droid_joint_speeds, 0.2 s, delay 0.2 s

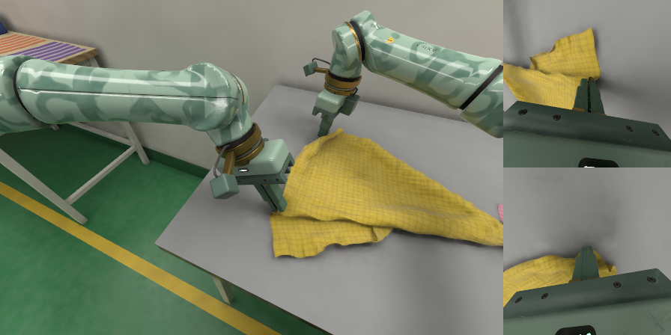R joints 114 26 -87 68 -128 113 -46, 690 -186 158, 3 1 -100, 77 -64 1, 0. L joints 121 22 -97 108 131 -68 74, 466 -48 172, -20 -46 -86, 36 78 -51, 2. Torso joints 101. Base. Head 0 48. Camera 266 0 490, 67 0 -74, 0 -100 0

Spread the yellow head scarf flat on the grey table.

[0.02, -0.20, -0.02, -0.35, 0.02, -0.02, -0.13, 1.00, 0.00, 0.00, 0.00, 0.00, 0.00, 0.00, 0.00, 0.95, 0.000, 0.000, 0.000, 0.00, 0.00, 0.00]
